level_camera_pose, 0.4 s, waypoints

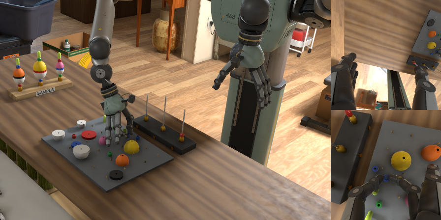R -73 801 1333, 44 87 -23, -46 0 -89, 9, tips 0 -14 145, 23 94 137, 0 13 146, -23 90 139. L 249 498 1084, 0 100 0, -82 0 57, 126, tips 0 76 145, 23 -74 147, 0 -74 147, -23 -74 147. Base. Camera 844, 4 46 88, 100 -8 0
R482700583544587477454500411009t500500500i500500500m500500500r500500500 L562624521500600500418500557126t500500500i500500500m500500500r500500500 B500500500

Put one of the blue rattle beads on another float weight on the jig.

R484685584545587480460500408000t500504499m500493498r500503498
